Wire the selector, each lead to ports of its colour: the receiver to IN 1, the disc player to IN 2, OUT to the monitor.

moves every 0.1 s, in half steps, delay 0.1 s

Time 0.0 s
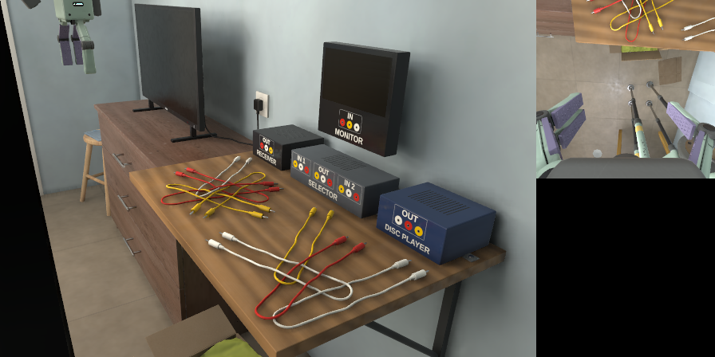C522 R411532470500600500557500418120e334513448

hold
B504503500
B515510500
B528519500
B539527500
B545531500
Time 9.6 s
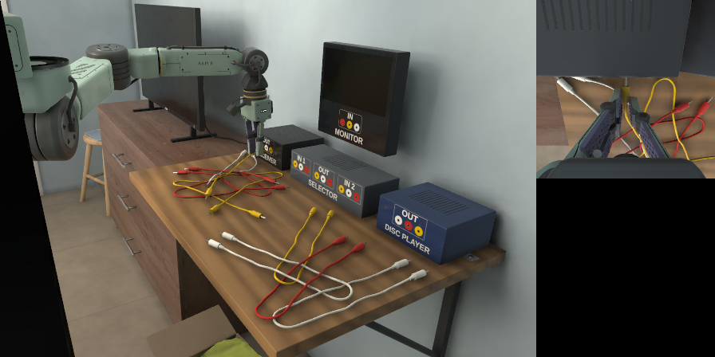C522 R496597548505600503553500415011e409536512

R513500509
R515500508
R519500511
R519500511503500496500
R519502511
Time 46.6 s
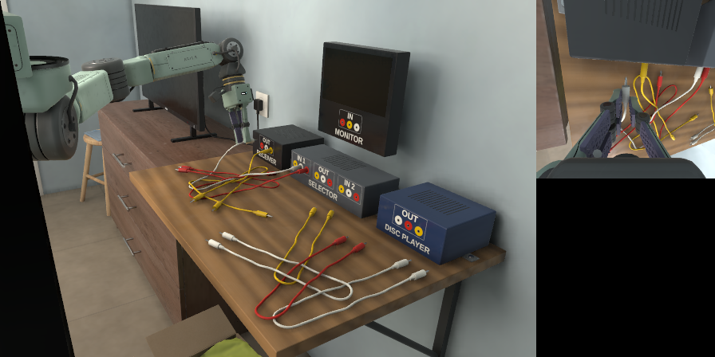C522 R487592554521593471552464423011e406544512

R516526496
R506512499
R503504501500500500500
hold
R500500500
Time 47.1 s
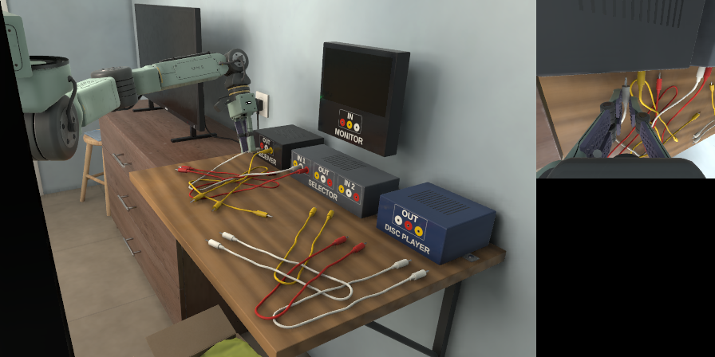C522 R490598553521592467548461422011e411549512

hold
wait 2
R504500503500498500500
R507498505
R510498506500498500500
R513500507
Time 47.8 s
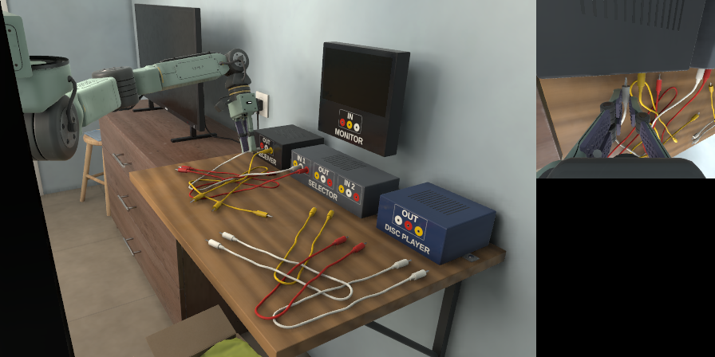C522 R491597554521592467549461422011e412549512

R513500507
R511500508
R513500507
R515500508
R516500510501500497500
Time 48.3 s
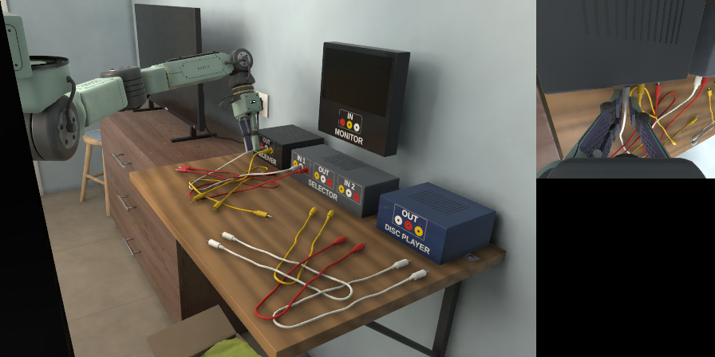C522 R494597555521592467549461422011e417548512

R517500511503500496500
R519500511
R519500511
hold
hold
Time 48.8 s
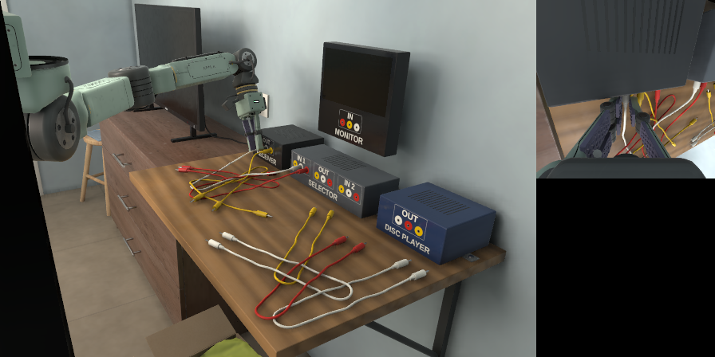C522 R496597557521592467549461422011e422548511

hold
R505500502
R499500498
R498500496
hold
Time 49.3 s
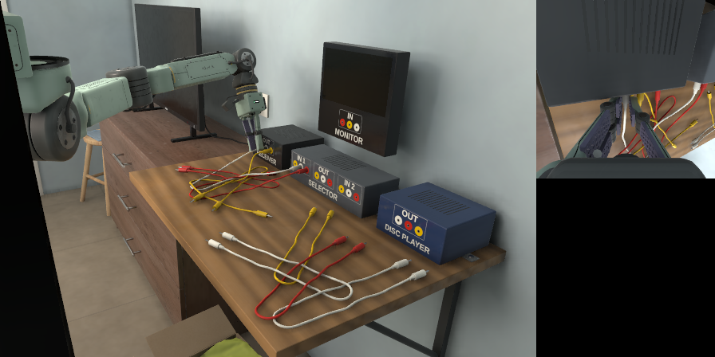C522 R496597557522592468549461422010e420548512

hold
R499500498500500500517
hold
hold
hold
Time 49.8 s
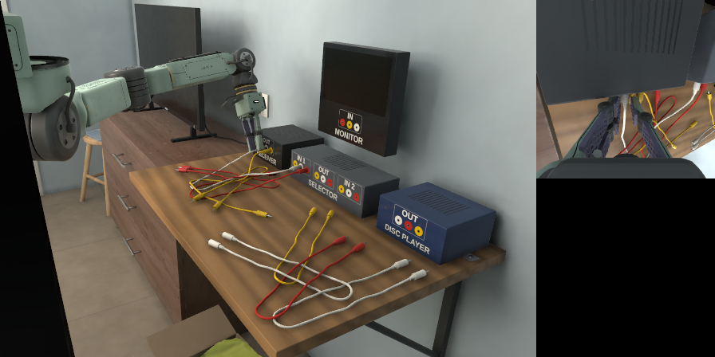C522 R496597557522592468549461422019e419549512

hold
hold
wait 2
R496484505e499486498
R491466505e498472501
R497442495507502505500
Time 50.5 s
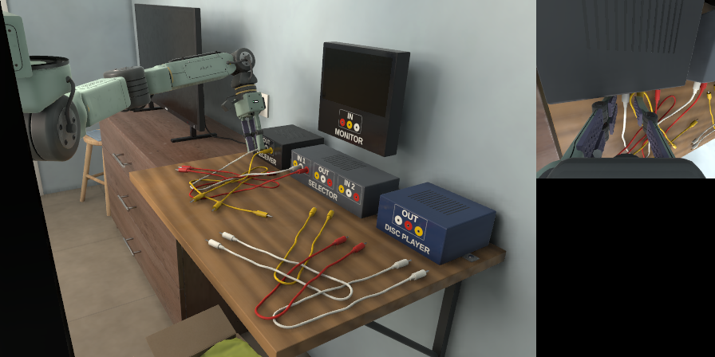C522 R495597557522592468549461422028e419548512

R510432475514502511500
R531448442524502517500
R546478414531502520500e489458497
R554500403531504520500e506464495
R548512410528504519500e523470493
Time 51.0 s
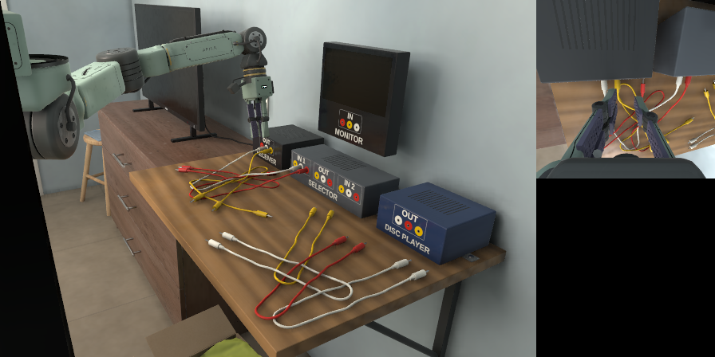C522 R500584546512598483551480416028e416537511

R534522440521502514500
R519528470513502509500
R504520494
hold
R500500500
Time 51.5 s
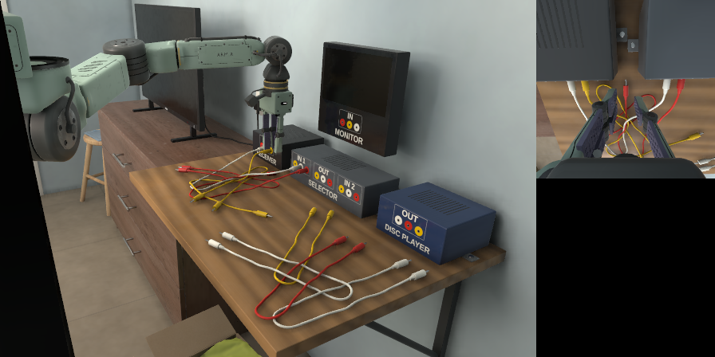C522 R508589533500600500550500414028e420533510

hold
hold
hold
R494512496
R487528491
R480554488
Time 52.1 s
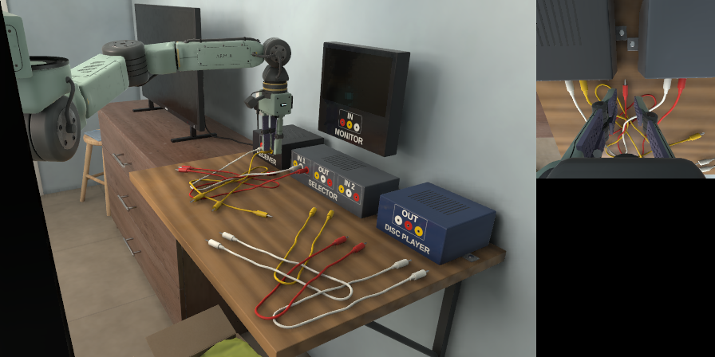C522 R507591532500600500550500414028e420534511

R478568487e474526506
R484564490
R491546496
R499528498500500500500
R500514500
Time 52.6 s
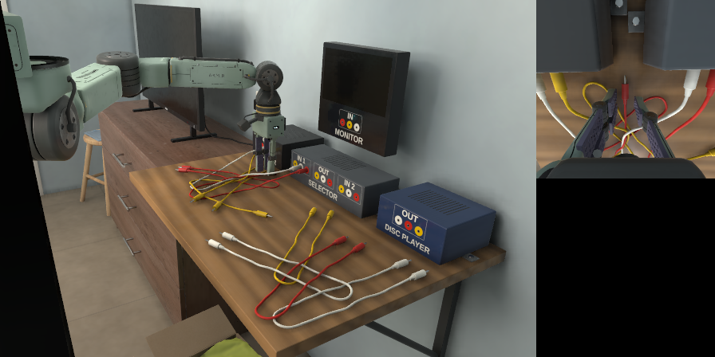C522 R503604530500600500550500414028e414540512

hold
R500500500
hold
hold
hold
R500504500
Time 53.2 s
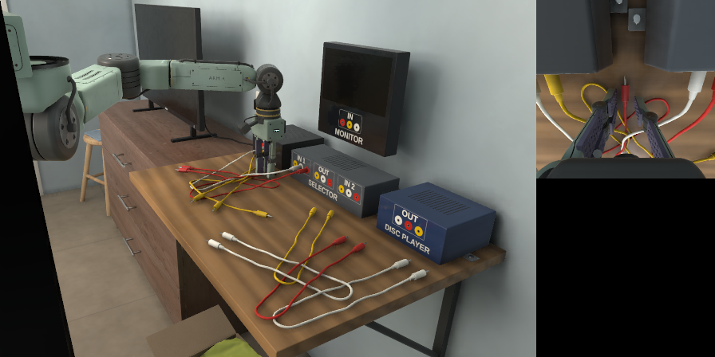C522 R503606530500600500550500414028e415541512

R501506502
hold
hold
R500502500
hold
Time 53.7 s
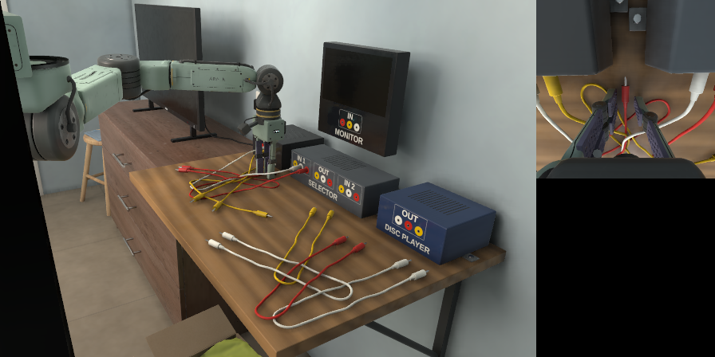C522 R503606530500600500550500414028e415542512

hold
R500502500500500500472
hold
hold
hold
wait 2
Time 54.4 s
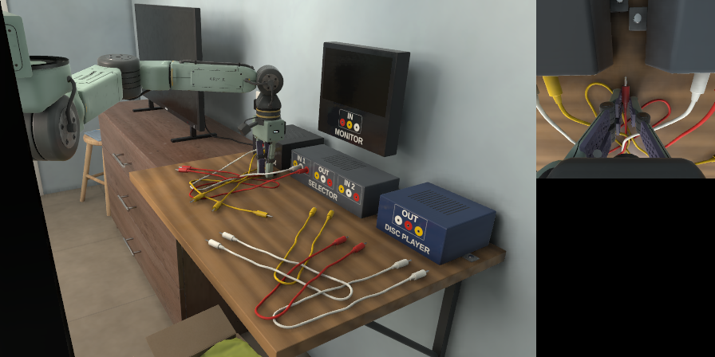C522 R503607530500600500550500414011e415542512

hold
hold
R500498500
R500494500
R500476500499498498500
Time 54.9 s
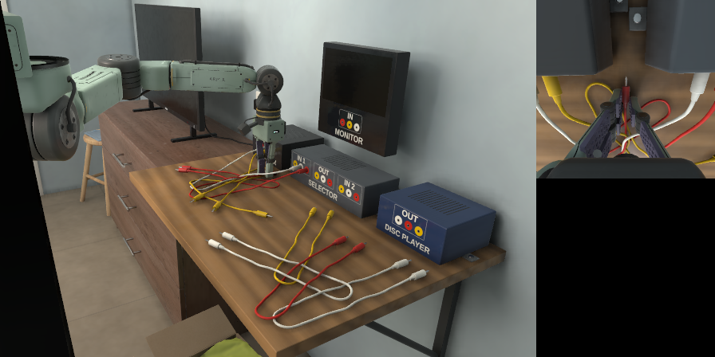C522 R503607530500600500550500414011e415542512

R498448501495498496500
R490424512491500491500e484474499
R478416531485500488500e465474498
R461432551483498484500e460490500
R447456572482498482500e453510501
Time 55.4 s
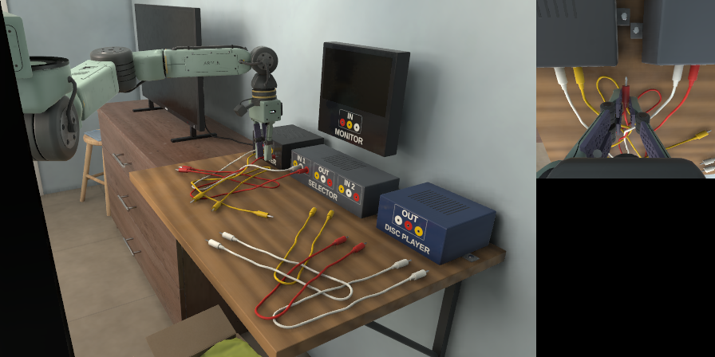C522 R501593533506600494551492414011e411537512

R440484580483498484500e460520500
R435496585481498485500e471522501
R440512580483498484500e480528501
R452528569483496484500
R477542548486496487500
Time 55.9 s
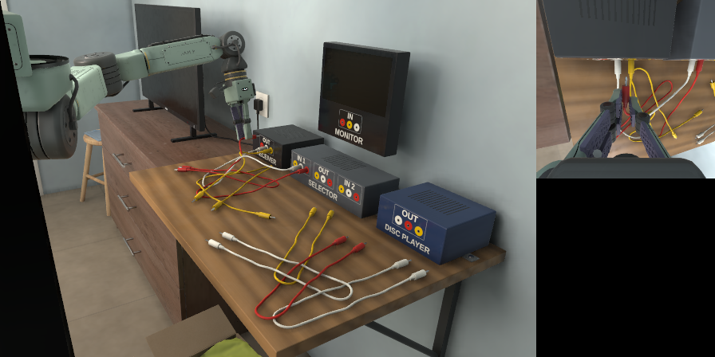C522 R486587553521595478549470418011e402542512

R506548521492498493500
R521540503
R517524498500500500500
R507508501
hold
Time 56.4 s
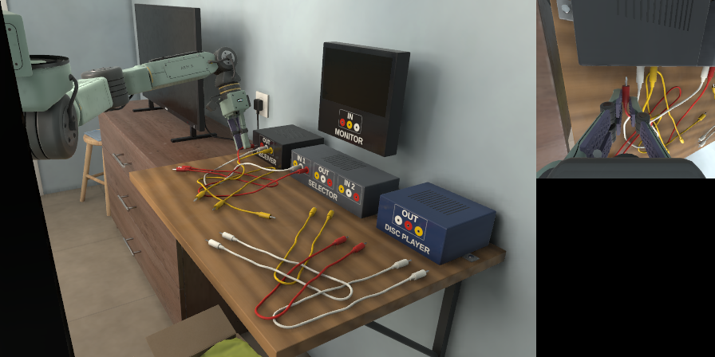C522 R486597558528592471548461422011e405549512

hold
hold
R500500500
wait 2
R505500502
R509500504499498503500
R512500505
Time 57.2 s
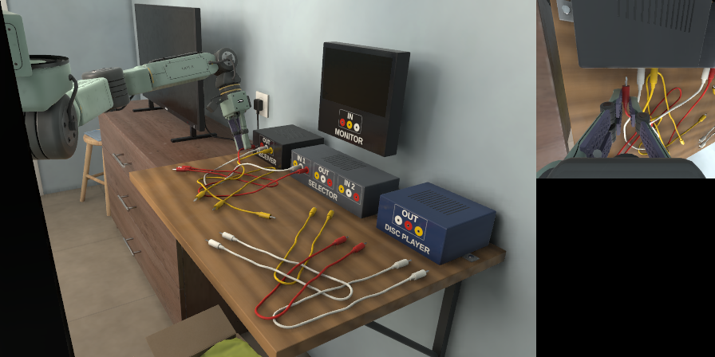C522 R487597559528592471549461422011e406549512

R511500508
R511500508500498500500
R511498508
R513500507
R513500509
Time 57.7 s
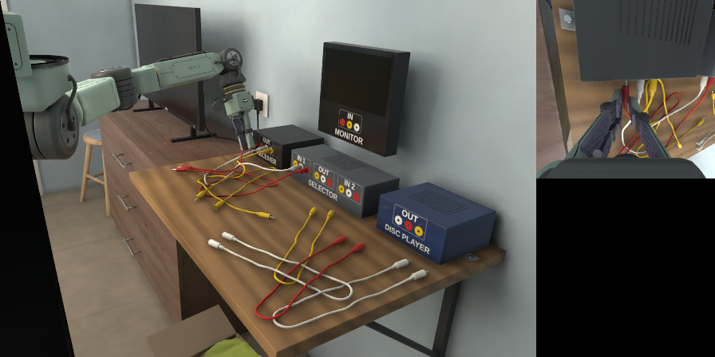C522 R490597560527592471550461423011e411549512

R516500510
R517500511503500496500
R517500511
R519500511
R516500510
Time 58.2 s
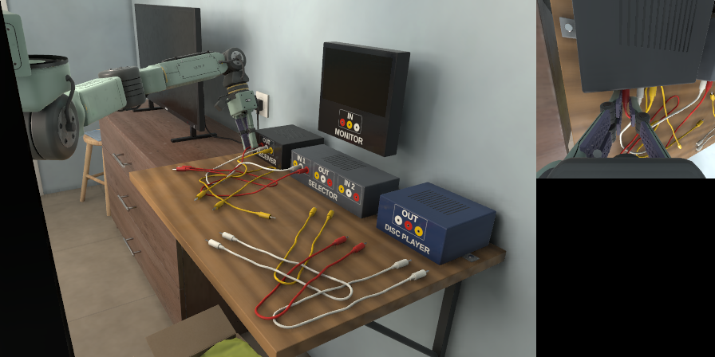C522 R492597562527592470550461423011e416549512

hold
hold
R505500502
R499500498
hold
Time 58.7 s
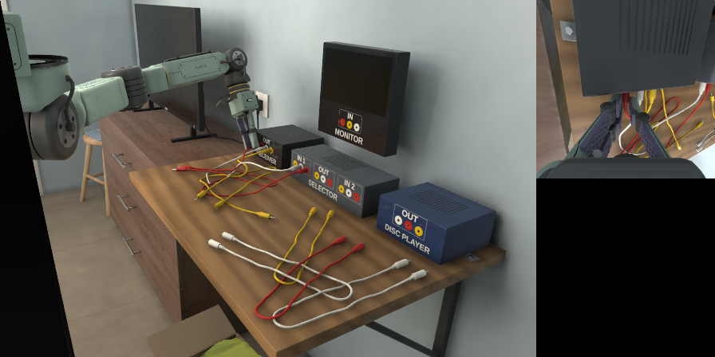C522 R492597562527592471550461423011e417549512

R499498498
hold
hold
R499498498500500500517
hold
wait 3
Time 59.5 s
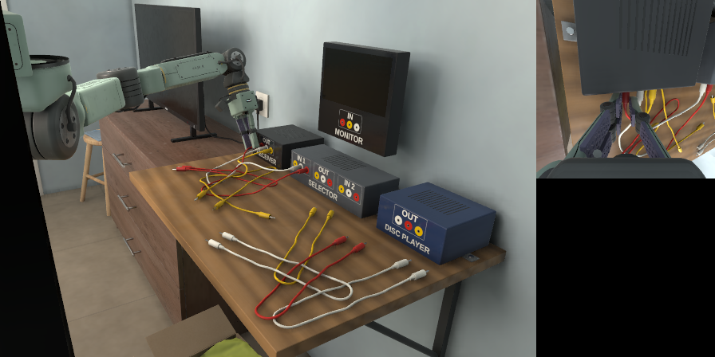C522 R492597562528592472550461423011e414549512

hold
hold
hold
hold
hold
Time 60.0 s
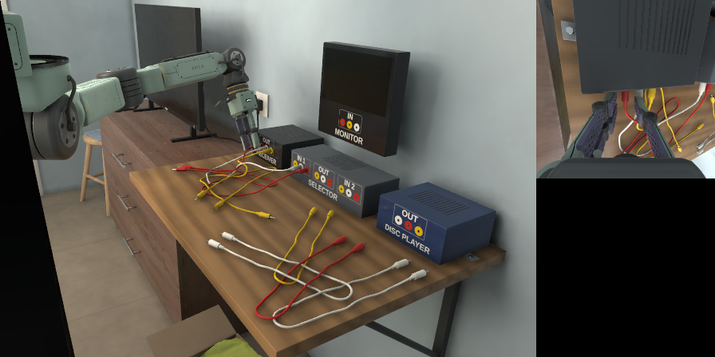C522 R492597562528592472550461423028e414549512

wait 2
R494486505e501486497
R489470505500502500500e497476499
R488444495501508502500
R492432475505516504500
R503446440507524505500
R512474409508532507500e463482499
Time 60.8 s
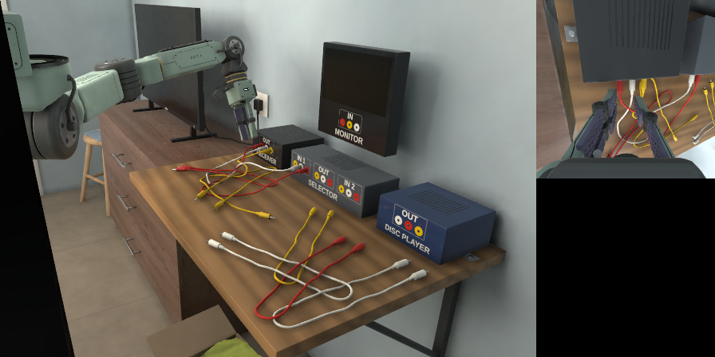C522 R490587560525592472546463419028e413543512

R516492391509536509500e465486498
R517498388511536508500e475490499
R517500388510536506500e481496498
R517500388509536504500e493490499
R517502388511536503500
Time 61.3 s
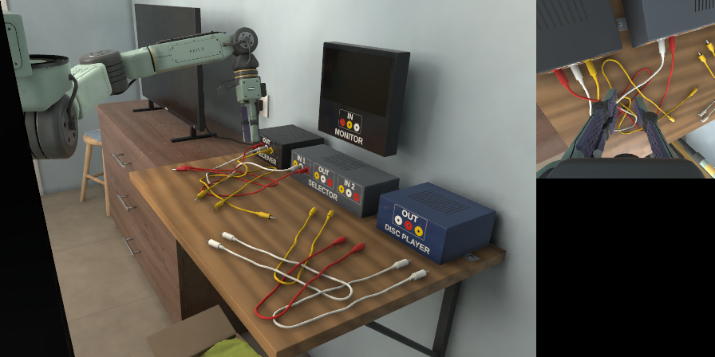C522 R494584534512596476522474406028e405540512

R517500388511536503500
R517500388511536503500e515488499
R520500389511536503500e524486499
R519502392512534501500e530484498
R519500387512536501500e535486498
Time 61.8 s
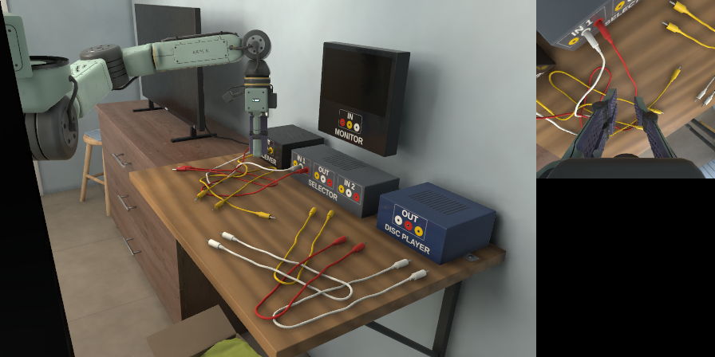C522 R498584506502599485492485402028e407537512

R516500391511536499500e543488496
R520502389511536499500e549486495
R518508394511534499500e553488493
R515514407510530497500e552492492
R511522434507522496500
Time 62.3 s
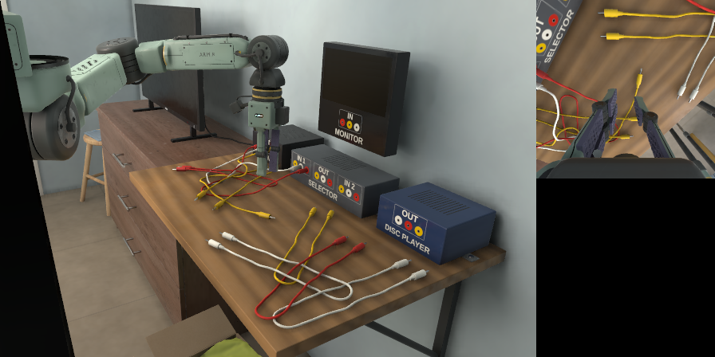C522 R503585477499600496461496408028e419533511

R507526470504514498500
R501518493
R499508498500502500500
hold
hold
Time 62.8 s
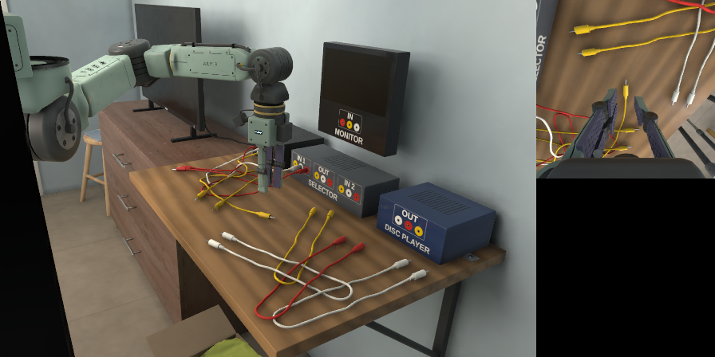C522 R504589468500600500450500413028e424533510

hold
R496512505
R488530508
R480556510
R477572512e473534509
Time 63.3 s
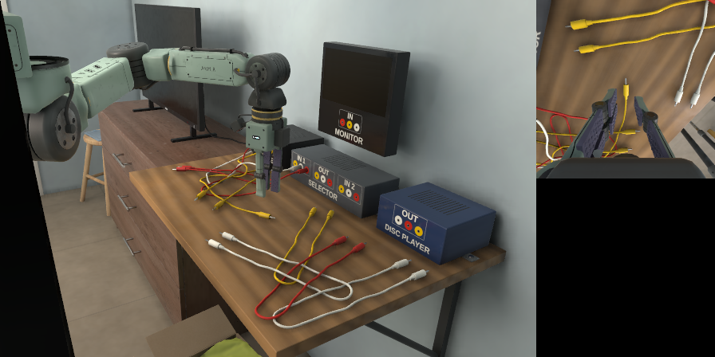C522 R502593469500600500450500413028e423535510

R482566509e480528506
R493546504e490518503
R498530501
R500514500
R500504500
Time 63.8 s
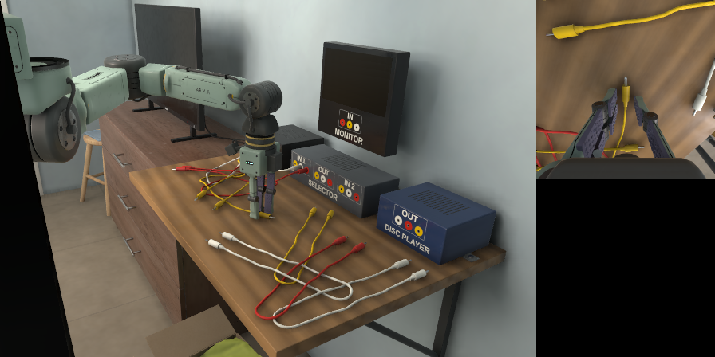C522 R500607471500600500450500413028e419542512

hold
hold
hold
hold
R500500500500500500472
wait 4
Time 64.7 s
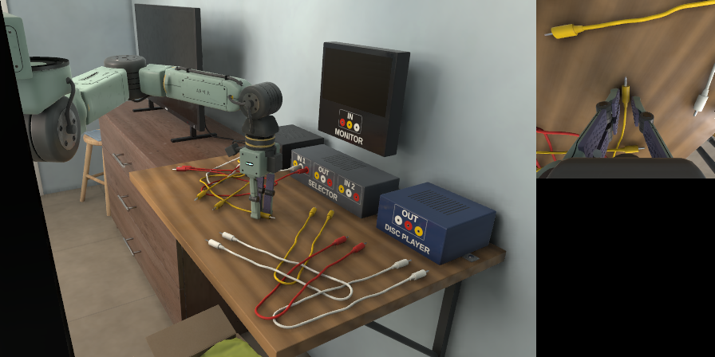C522 R500607471500600500450500413015e419542512

hold
hold
hold
R500498500
R500494500
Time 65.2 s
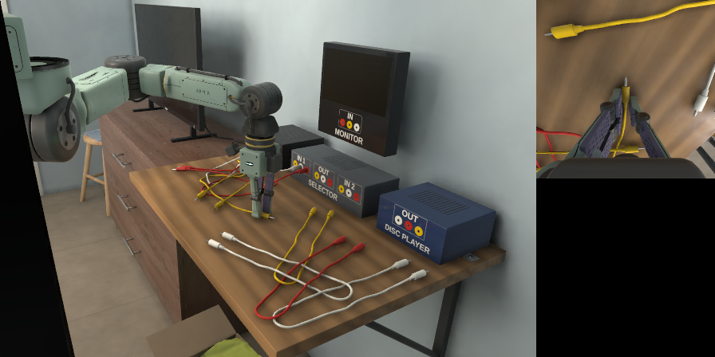C522 R500607471500600500450500413011e419542512

R500474500498494501500
R501444502495484503500
R502422517488470504500
R503416541485458505500e481466498
R508434568483452506500
